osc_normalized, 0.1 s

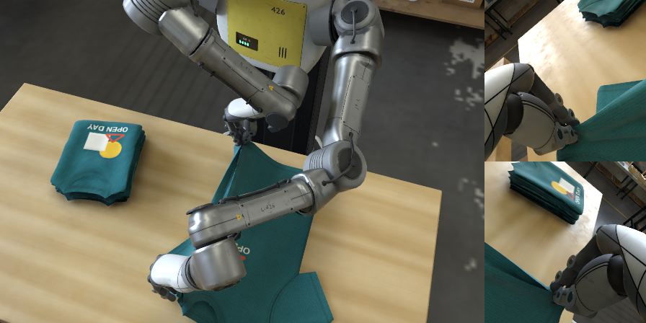R 373 52 906, 0 0 -100, 13 -99 0, 0, tips 17 42 134, 26 53 135, 7 53 136, -11 51 131. L 784 106 904, 0 0 -100, -13 99 0, 0, tips 17 -42 135, 25 -55 136, 8 -54 136, -11 -51 131. Base. Camera 1109 414 1908, -54 -26 -80, -43 90 0

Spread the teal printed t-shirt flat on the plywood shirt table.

[0.006, -0.003, 0.056, 0.000, 0.000, 0.000, 1.00, 0.000, 0.000, 0.000, 0.000, 0.000, 0.000, 0.000, 0.000, 0.000, 0.000, 0.000, 0.000, 0.002, -0.006, 0.056, 0.000, 0.000, 0.000, 1.00, 0.000, 0.000, 0.000, 0.000, 0.000, 0.000, 0.000, 0.000, 0.000, 0.000, 0.000, 0.000, 0.000, 0.000, 0.000]
